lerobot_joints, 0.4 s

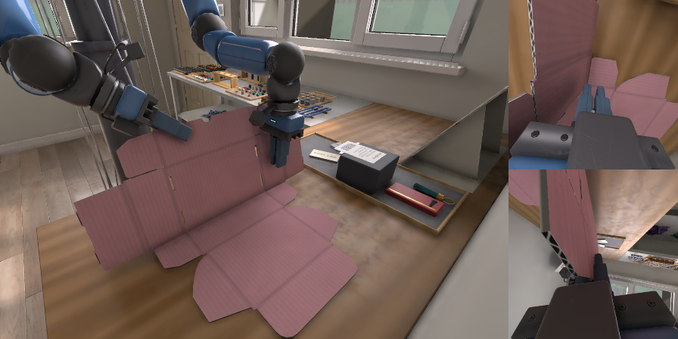R joints -3 6 96 49 -83 87, 519 -22 960, 21 76 -61, -94 0 -33, 7. L joints -4 27 63 0 -90 93, 590 182 855, -1 -1 -100, 100 0 -1, 8. Torso joints 759. Base. Camera 964 -205 1158, -66 54 -53, 64 77 0
{"right_j1.pos": -3.4, "right_j2.pos": 5.9, "right_j3.pos": 96.3, "right_j4.pos": 48.7, "right_j5.pos": -83.0, "right_j6.pos": 86.6, "right_grip.pos": 7, "left_j1.pos": -3.6, "left_j2.pos": 26.5, "left_j3.pos": 63.5, "left_j4.pos": 0.4, "left_j5.pos": -90.3, "left_j6.pos": 93.4, "left_grip.pos": 9, "t1.pos": 759.2, "forward.pos": 0.0, "left.pos": 0.0, "turn_left.pos": 0.0}

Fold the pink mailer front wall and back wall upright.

{"right_j1.pos": -3.1, "right_j2.pos": 15.9, "right_j3.pos": 83.2, "right_j4.pos": 48.6, "right_j5.pos": -87.3, "right_j6.pos": 91.7, "right_grip.pos": 0, "left_j1.pos": 4.7, "left_j2.pos": 28.7, "left_j3.pos": 68.0, "left_j4.pos": 0.3, "left_j5.pos": -97.1, "left_j6.pos": 85.2, "left_grip.pos": 0, "t1.pos": 759.2, "forward.pos": 0.0, "left.pos": 0.0, "turn_left.pos": 0.0}
